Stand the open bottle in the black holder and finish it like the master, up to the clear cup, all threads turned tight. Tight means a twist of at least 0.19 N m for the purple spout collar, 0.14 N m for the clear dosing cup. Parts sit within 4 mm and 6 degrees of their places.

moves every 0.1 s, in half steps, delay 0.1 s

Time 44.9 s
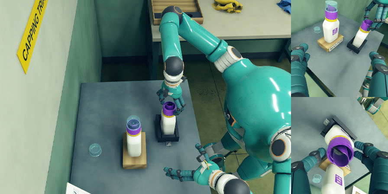C550 R529742442500600500581500441060t500461645i512539647m488538646e532683517 L537732374447548570577493563126t500575645i512426647m488426647e615757307

R500500500500386502500
R500502500498386502500e490520501
R500500500498386500500
R500498500498386500500
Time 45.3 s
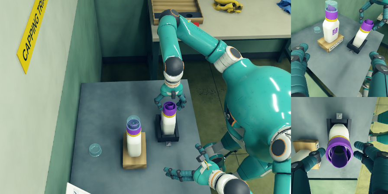C550 R529742442500600500597500523061t500461645i512539647m488538646e529688517 L537732374447548570577493563126t500575645i512426647m488426647e615757307

R500500500500386502500e490518499
R500502500500386502500
R500500500498384500500e492516499
R500500500498384500500
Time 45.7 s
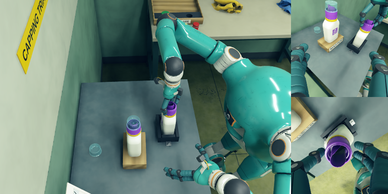C550 R529742442500600500545500589061t500460645i512539647m488538646e527692516 L537732374447548570577493563126t500575645i512426647m488426647e615757307

R500500500498386502500
R500500500498386502500
R500500500500386502500e493514495
R500500500500388502500
